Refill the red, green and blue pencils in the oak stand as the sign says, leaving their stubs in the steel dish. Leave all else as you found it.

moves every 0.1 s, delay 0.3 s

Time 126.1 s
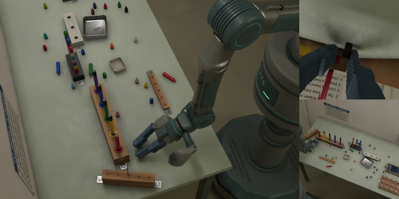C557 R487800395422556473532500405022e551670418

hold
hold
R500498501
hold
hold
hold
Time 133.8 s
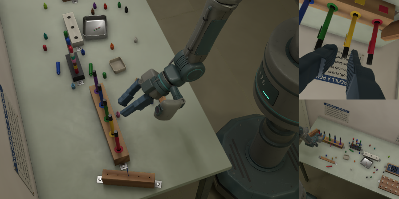C557 R476763415422556473533500406022e563639442

R478500528500501500500
R477500515
R477500503
R479500496
R483501494
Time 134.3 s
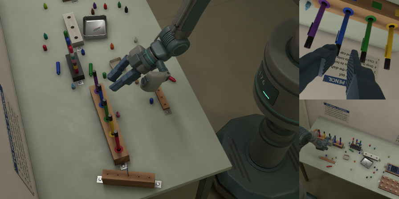C557 R466764438422556472533499406022e558641458

R487502495
R491501498
R495501500
R498499501
hold
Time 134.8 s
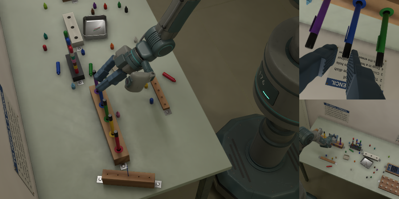C557 R456765437422556473533499405022e554646457

hold
R501498500500500501478
hold
R501499500500500500500
hold
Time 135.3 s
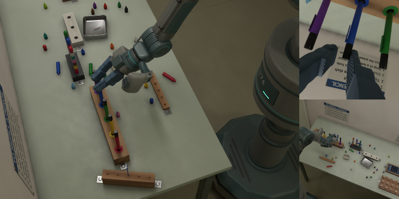C557 R454766438422556473533499405022e554647458

hold
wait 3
R501499499
hold
hold
hold
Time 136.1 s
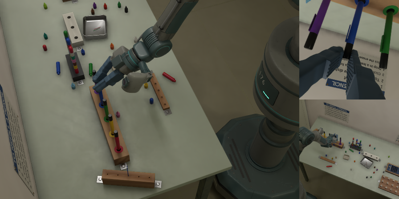C557 R454765438422556473533499405012e554647458

R500499502
R500499504
R500499504
R500498504
R500496503
R500494502
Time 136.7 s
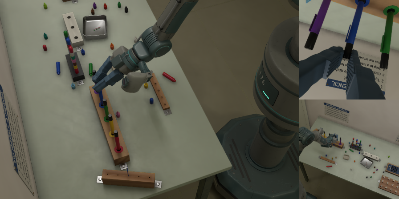C557 R454765438422556472533499405012e553647458

R501492499
R502490497
R502488497
R502486498
R501486499
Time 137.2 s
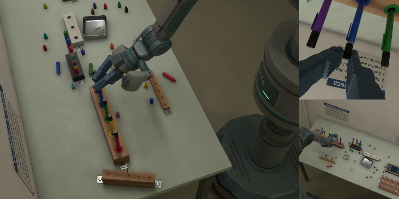C557 R454764438422556472533499405012e554646458

R501488500
R501493500
hold
hold
hold
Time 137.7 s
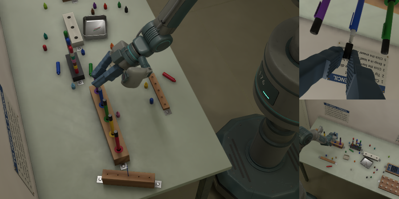C557 R454759437422556473533499405012e557642458

hold
R505499499
R511500497
R520504495
R528509493
R532518492
R533527492
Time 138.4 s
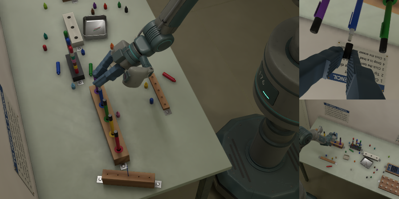C557 R456758437422556473533499405012e558641457

R529537493
R524542494
R517546496
R512546498
R508542499499500500500
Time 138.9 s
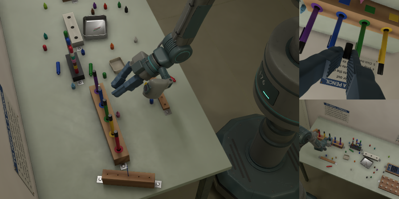C557 R470770433421556473532500405012e556645454

R506536499
R503528500
R502521500
R501513500
R501508500
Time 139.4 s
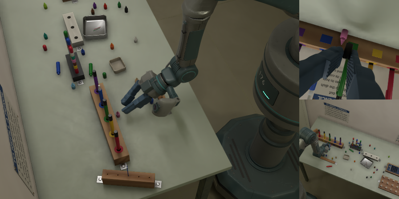C557 R476792432422556473532499405012e544663451

R501504500
R501502500
hold
R501500500
hold
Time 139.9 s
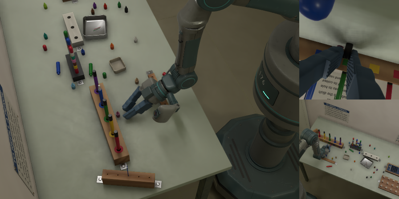C557 R476800432422556473532499405012e541670451

hold
R501500500500500500510
hold
hold
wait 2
R502497498
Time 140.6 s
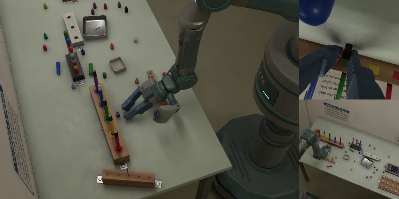C557 R476801432421556473532499405022e541670451

R502495497
R502491497
R501487499
R501481500
R499476501500500500493
R496470503
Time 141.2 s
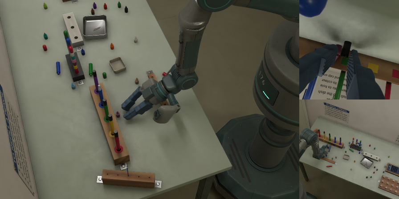C557 R477799431421556473532499405022e541669450

R491464507
R485458511
R482456513
R480458514
R482463513
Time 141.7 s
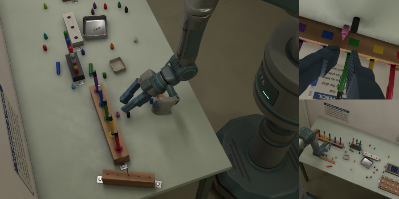C557 R475786432421555473532499405015e547657452

R485470511
R490478508
R493485505
R496491502
hold
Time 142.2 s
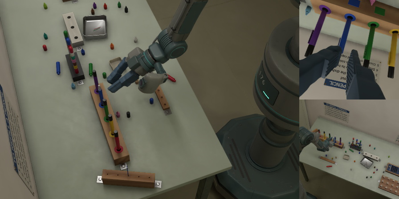C557 R465767439422556472533499405015e556644458

R501498500
hold
hold
R496499498
R491500495
R485501493
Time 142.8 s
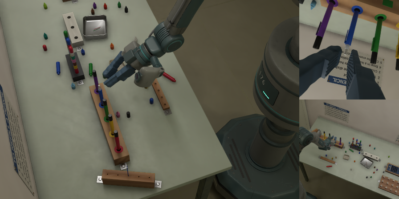C557 R463763441422556472533499405015e558642459

R483502493
R484503495
R488502497
R493501499
R497499500
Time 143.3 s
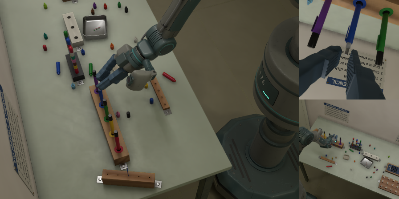C557 R456764438422556472533499405015e555645458

R499499501
hold
hold
R501498500501500500485
hold
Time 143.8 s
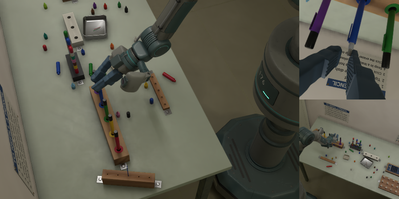C557 R453765438422556472533499405015e553647458

hold
hold
hold
hold
R501499502
R500498504
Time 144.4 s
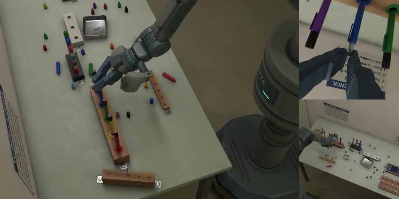C557 R453765438422556473533499405005e553647458

R500498504
R500497503
R500496502
R500494501
R501493498
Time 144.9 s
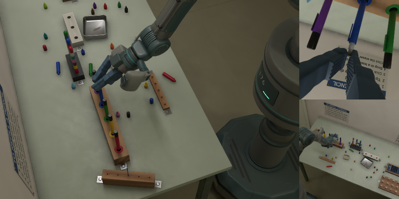C557 R453765438422556472533499406005e553647458

R503492496
R503492497
R502493498
R501495499
hold
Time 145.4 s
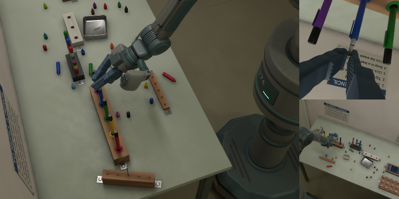C557 R453763438422556473532500405005e554646458

hold
R501499500
R502499500
R507499502
R513499504
R523500508
R530502511
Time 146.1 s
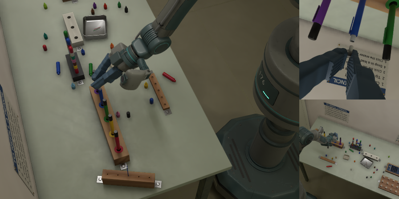C557 R453762438422556473533500405005e555645458

R529506511499500500500
R522510508
R514522505
R510533503
R506545501
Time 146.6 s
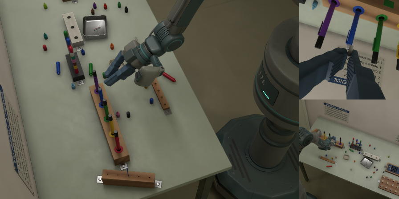C557 R465764442422556472533499405005e558642461

R505551501
R504551500
R503545500
R502535500
R502525500
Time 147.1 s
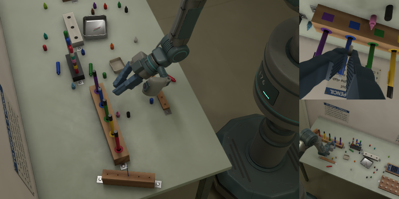C557 R469782443422556472533499405005e548655461

R502515500
R501509500
R501505500
R501503499
hold
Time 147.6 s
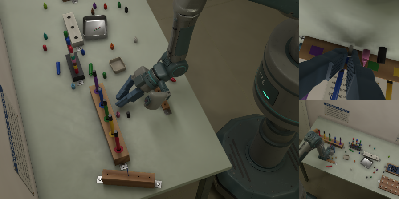C557 R470799443422556472532499405005e540670461

hold
R501499500
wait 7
R501499500500500500510
hold
hold
hold
R501498499
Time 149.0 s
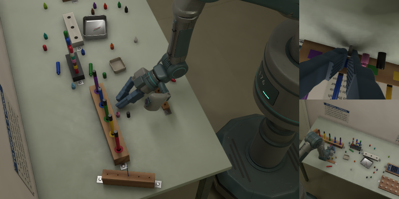C557 R470801444422556472532499405005e539671461

R501498498
R501497496
R502493497
R502489498
R501483499
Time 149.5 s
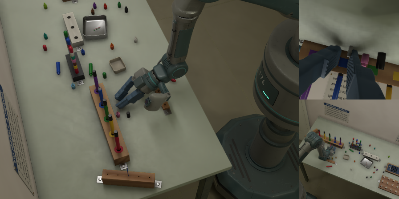C557 R470801443422556472532499405016e539672461

R501479499500500501509
R501474500500500502500
R502474500499500503500
R502478499498500505500
R501486498498500506500
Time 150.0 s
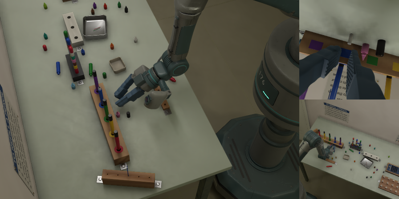C557 R470795442421555472532499405016e542666460

R496492496498500506500
R490496494498500506500
R484498492
R480499492499500503500
R479500492
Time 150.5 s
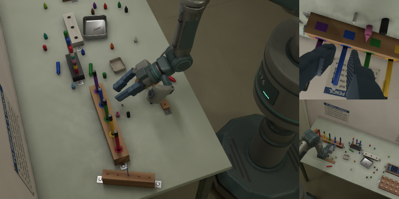C557 R469786442417548471532499405025e544662460

R481501492
R485501494
R489501497
R494501500
R497500501
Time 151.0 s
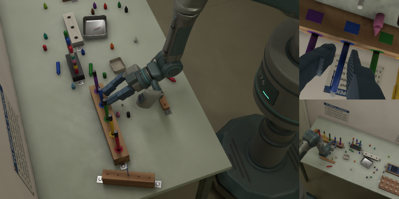C557 R459787438415544471532499405025e542667458

hold
hold
R501499500500500500475
hold
hold
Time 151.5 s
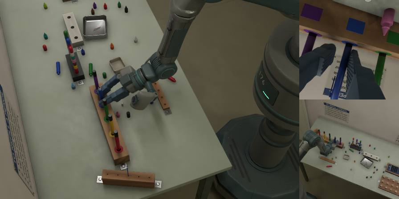C557 R455788438415544471532499405025e541669458

R501498499
hold
hold
R501496500
R501494500
R501490500
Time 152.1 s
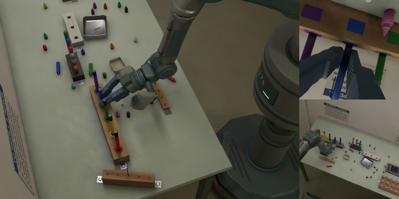C557 R455788438415544471532499405012e541669458

R501488499
R501485499
R501482499
R501477500
R501476500
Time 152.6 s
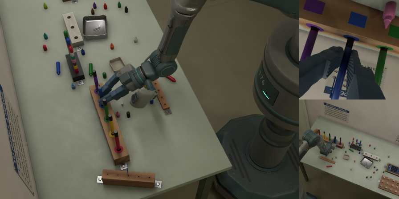C557 R455785438415544471532499405012e542666458

R501479500
R501483500
R501491500
hold
hold
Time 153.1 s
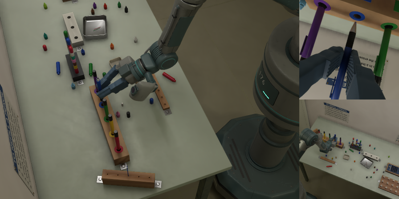C557 R455774438415544471532499405012e546658458

R505498502498502499500
R509498505494506498500
R513498514488512498500
R514499524483517497500
R510500537478522496500
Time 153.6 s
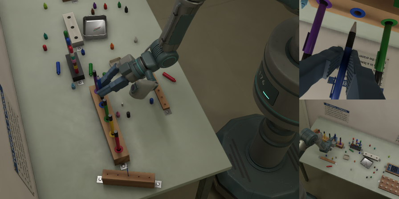C557 R456773438415544471530497405012e547656458

R505501545475525497500
R499503551474525498500
R495504552474524499500
R492504554475523500500
R490505554476523501500
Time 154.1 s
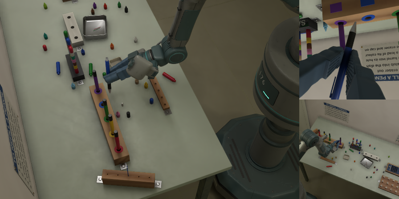C557 R461773455410541487495460408012e548655462

R488505553477523502500
R486505553477522503500
R484504552478521504500
R482505551478521505500
R478506549478521506500
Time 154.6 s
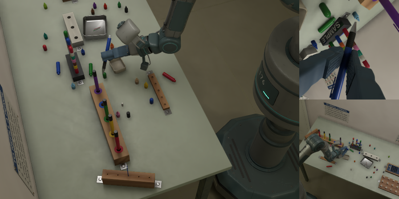C557 R456777483408538506465425444012e545661474

R475507547478521506500
R471507545479520507500
R467507542480519508500
R463508535482517508500
R461508528484515507500
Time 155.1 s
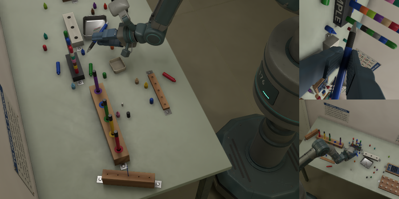C557 R445781510410535525462408493012e542670483

R465507520488512506500
R471505512491509505500
R480502505495506503500
R487500501497503502500
R494499499
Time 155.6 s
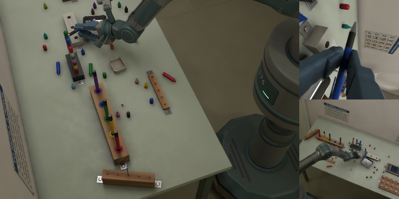C557 R426786527414533539477407528012e538686487

hold
hold
hold
hold
hold
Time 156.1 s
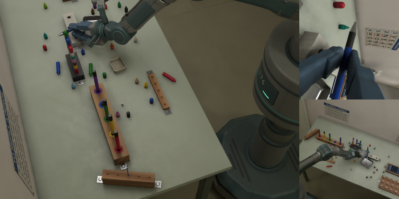C557 R421787528415532541481408533012e536693486

R501497499
hold
R501497499
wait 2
R501497500498501502500
R501496501494503504500
R502495504488505507500
R502493507482507510500
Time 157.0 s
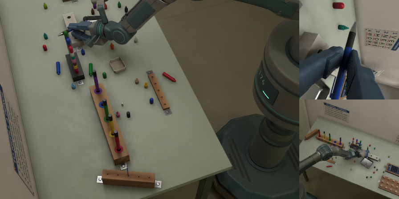C557 R421787528415532541481408533012e536693486

R502492510476509514500
R503491512472510517500
R505493514471510518500
R506495515473509517500
R506497513477507514500
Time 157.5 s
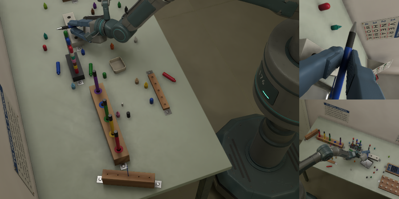C557 R421785531414530542499418557012e537692487

R506498510482505511500
R505498507488504508500
R503499504493502505500
R502498501497501502500
hold
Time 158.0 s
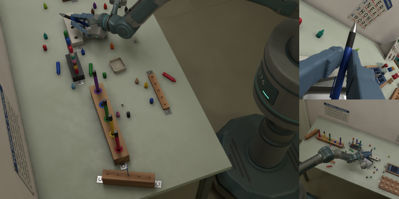C557 R423783538413524542528454584012e538694492

hold
R501498499500500500500
hold
hold
hold
